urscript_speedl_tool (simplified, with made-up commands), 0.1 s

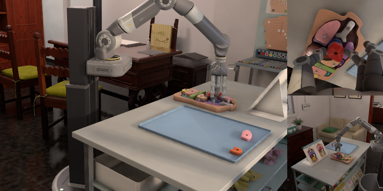R 439 545 1787, 0 100 0, -14 0 -99, 53, tips 0 -39 176, 30 95 176, 0 37 178, -30 95 176. Base. Camera 1450, 1 31 95, 100 -4 0

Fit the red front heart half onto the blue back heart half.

speedl(in_tool([0.000, 0.000, 0.000, 0.00, 0.00, 0.00]), a=5)
rq_move(191)
set_thumb([0.000, 0.000, 0.000])
set_index([0.000, 0.000, 0.000])
set_middle([0.000, 0.000, 0.000])
set_ring([0.000, 0.000, 0.000])
set_base([0.000, 0.000, 0.00])
